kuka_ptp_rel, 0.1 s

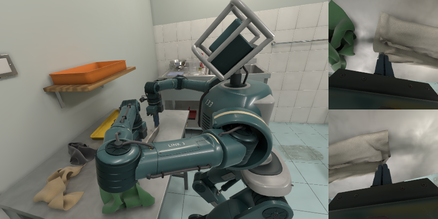R joints 90 33 -78 110 94 -100 84, 403 -96 897, 0 1 -100, -10 -99 -1, 2. L joints 104 39 -97 111 101 -88 65, 411 131 892, 0 0 -100, -11 -99 0, 2. Torso joints 270. Base. Camera 121 606 1330, 28 -86 -42, -96 -26 -10

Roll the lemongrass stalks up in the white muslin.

R: PTP_REL {A1 0.22, A2 -0.16, A3 0.13, A4 -0.63, A5 0.14, A6 -0.22, A7 -0.43}
R: GRIP(2.9)
L: PTP_REL {A1 0.12, A2 -0.20, A3 0.16, A4 -0.71, A5 0.19, A6 -0.28, A7 -0.48}
L: GRIP(2.9)
